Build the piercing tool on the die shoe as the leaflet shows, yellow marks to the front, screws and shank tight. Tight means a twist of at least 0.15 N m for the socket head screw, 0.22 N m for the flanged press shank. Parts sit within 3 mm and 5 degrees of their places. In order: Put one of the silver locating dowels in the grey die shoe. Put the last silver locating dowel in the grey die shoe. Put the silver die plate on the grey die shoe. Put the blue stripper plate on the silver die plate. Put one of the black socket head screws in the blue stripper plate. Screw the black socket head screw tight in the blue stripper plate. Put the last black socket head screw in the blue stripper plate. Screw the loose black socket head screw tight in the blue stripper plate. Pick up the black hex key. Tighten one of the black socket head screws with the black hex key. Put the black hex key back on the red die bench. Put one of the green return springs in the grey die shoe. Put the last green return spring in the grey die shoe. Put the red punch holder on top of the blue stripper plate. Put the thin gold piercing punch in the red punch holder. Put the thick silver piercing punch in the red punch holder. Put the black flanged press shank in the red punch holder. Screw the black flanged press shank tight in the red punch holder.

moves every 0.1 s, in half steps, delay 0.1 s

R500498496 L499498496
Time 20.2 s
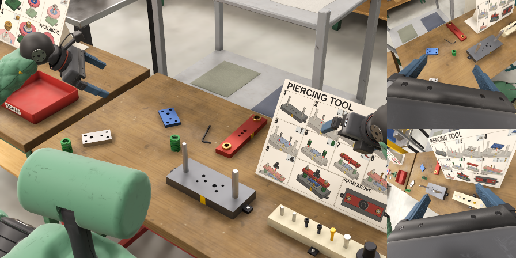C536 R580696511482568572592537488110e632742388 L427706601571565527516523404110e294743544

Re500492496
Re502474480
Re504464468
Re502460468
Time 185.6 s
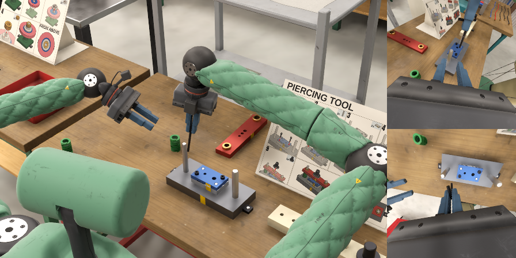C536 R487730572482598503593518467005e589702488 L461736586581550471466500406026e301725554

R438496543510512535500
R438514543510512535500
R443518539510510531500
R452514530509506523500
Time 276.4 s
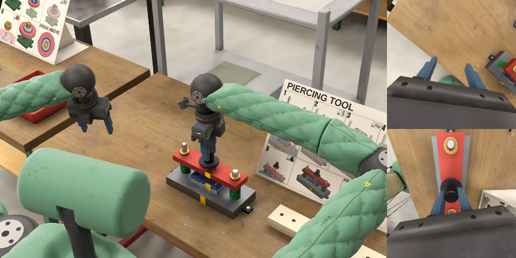C536 R500749564500600500555500584029e595700482 L419740586506596529598500482068e296719549

R498496498500614500500
R498496498500610500500
R498496498500610500500
R498496498500614500500
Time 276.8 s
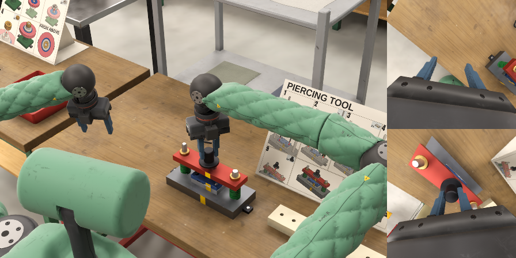C536 R500749564500600500599500517029e595695481 L419740586506596529598500482068e296719549

R498496498500612500500e490476503
R498496498500612500500
R500496498500614500500
R500496498500612500500
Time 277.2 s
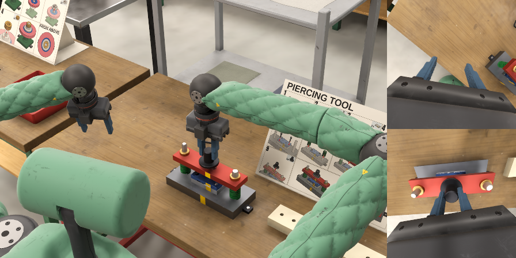C536 R499749564500600500580500440029e594689480 L419740586506596529598500482068e296719549

R500496498500614500500e488472502
R500496498500612500500
R500496498500614500500
R500496498502610500500
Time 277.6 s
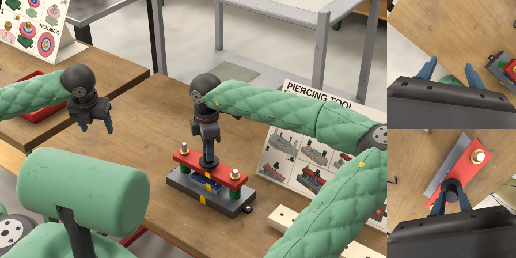C536 R499749564500600500509500400029e592682479 L419740586506596529598500482068e296718549

R500496496502580500500
R500496496500536500500
R500496496500508500500
hold
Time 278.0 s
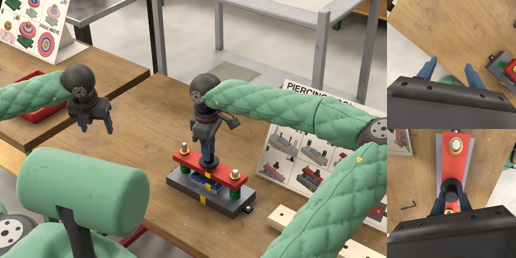C536 R499749564500600500464500407029e591678478 L419740586506596529598500482068e296718549

R500496498500500500514
R500496496500496500508
R500496496500492500500
R500498498500460500500
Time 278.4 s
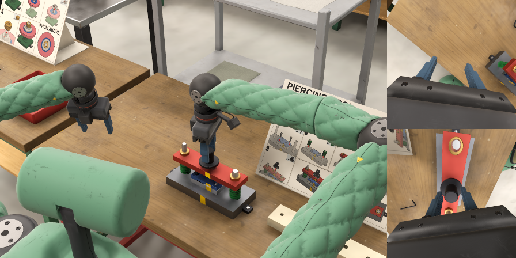C536 R499749564500600500465500406043e591678478 L419740586506596529598500482068e296718549

R500498498500420500500e501528512
R500498498500394500500
R500498496500386500500
R500498496502384500500
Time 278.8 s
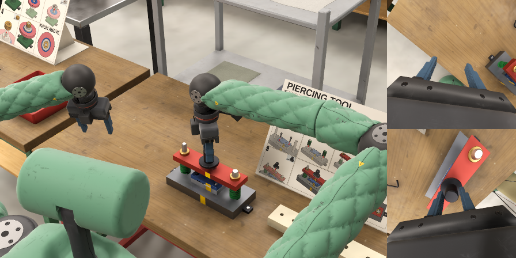C536 R499749564500600499523499403037e592682479 L419740586506596529598500482068e297719549

R502498496502386500500
R500496498500386500500
R500496498500384500500e498530514
R500498498500384500500
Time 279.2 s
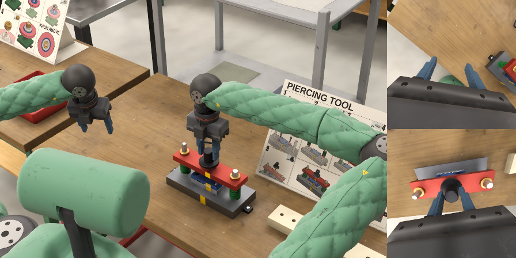C536 R499749564500600500588500453037e594689480 L419740586506596529598500482068e297719549

R500498496500386500500
R500498496500386500500
R500498498500386500500
R500496498500388500500
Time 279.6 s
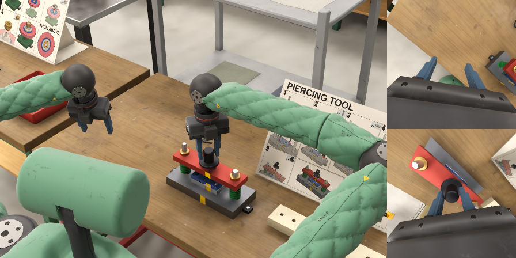C536 R499749564500600500594500533037e595695481 L419740586506596529598500482068e297719549

R500498496500384500500
R500496496500384500500e497524510
R500498496500386500500
R500496498500384500500
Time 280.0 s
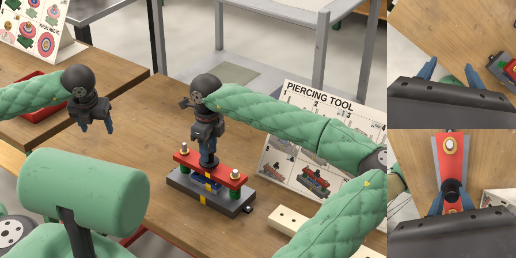C536 R499749564500600500539500592037e595700482 L419740586506596529598500482068e297719549

R500498498500384500500
R500498498500384500500
R500498496500388500500e495520509
R500496496500386500500
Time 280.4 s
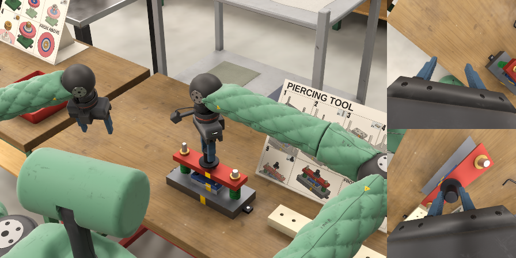C536 R499749564500600500457500590037e595705483 L419740586506596529598500482068e297719549

R500496496500386500500
R500498498500384500500
R500498498500386500500
R502498496500384500500
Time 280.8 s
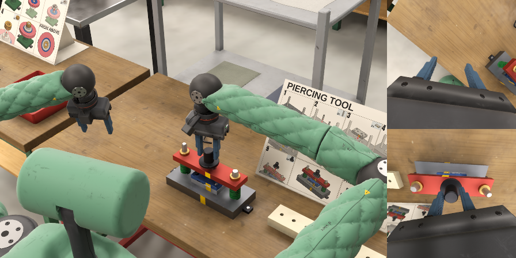C536 R499749564500600500404500529037e595709484 L419740586506596529598500482068e297719549

R500498496500386500500e495516507
R500496498500386500500
R500496498500408500500
R500498496500450500500
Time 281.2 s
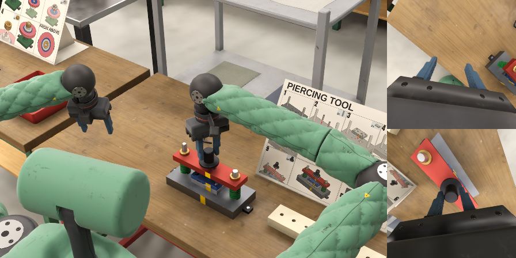C536 R499749564500600500414500450037e595712484 L419740586506596529598500482068e297719549

hold
hold
hold
R500496498500514500482
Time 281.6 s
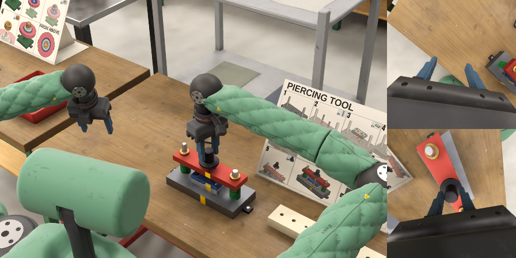C536 R499749564500600500421500439037e595713484 L419740586506596529598500482068e297719549

R500496498500532500500
R500498498500566500500
R500498496500594500500
R500498496500610498500e496488503
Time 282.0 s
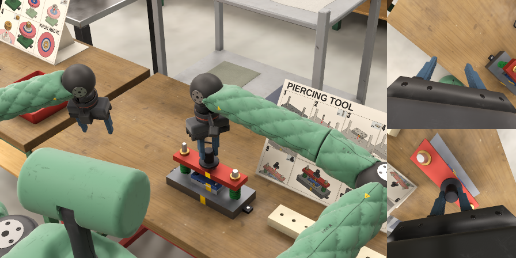C536 R499749564500600500405500469029e595712484 L419740586506596529598500482068e297719549

R500498496500612498500
R500498496500614500500
R500498496500614500500e494484503
R499498496500614500500
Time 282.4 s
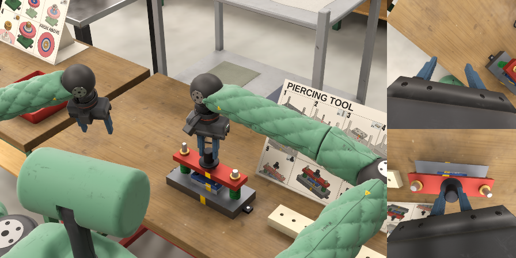C536 R500749564500600500412500547029e595709484 L419740586506596529598500482068e296719549

R499498496500614500500
R498498498500614500500
R498498498500614500500
R498498498500612500500
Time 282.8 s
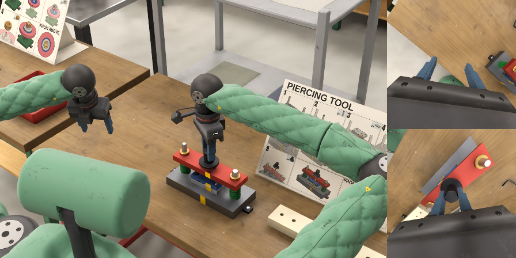C536 R500749564499600500475500597029e596705483 L419740586506596529598500482068e297719549

R498498498500612500500e491480505
R498498498500614500500
R498498498500612500500
R498498498500612500500
